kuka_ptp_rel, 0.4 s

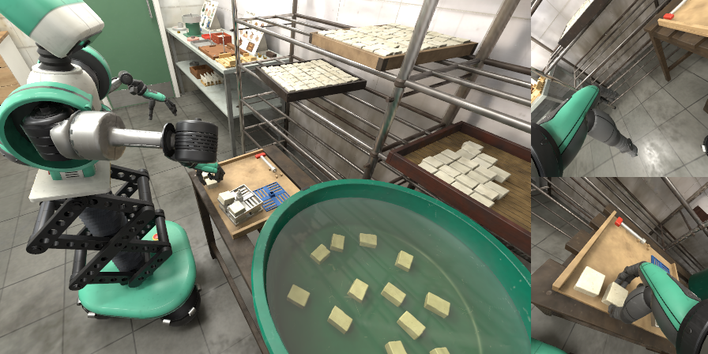R joints 98 27 -129 124 26 -73 119, 394 -45 703, 0 0 -100, 100 2 0, 41, tips 15 18 124, 24 75 125, 6 75 125, -10 40 65, -21 40 58. L joints -36 19 51 144 56 -75 -11, 289 404 813, 0 0 -100, -100 0 0, 96, tips 15 12 123, 21 -106 124, 4 -106 125, -13 -107 122, -28 -104 102. Torso joints 194. Base. Camera 271 -834 1390, 32 68 -66, 91 -42 0

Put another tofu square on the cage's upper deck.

R: PTP_REL {A1 0.33, A2 0.15, A3 0.19, A4 0.36, A5 0.35, A6 -0.16, A7 -0.17}
R: GRIP(36.6)
R: SET_thumb({thumb_x 0.0, thumb_y 1.8, thumb_z 0.5})
R: SET_index({index_x 0.0, index_y -1.9, index_z 0.0})
R: SET_middle({middle_x 0.0, middle_y -2.2, middle_z 0.4})
R: SET_ring({ring_x 0.0, ring_y -0.8, ring_z -1.0})
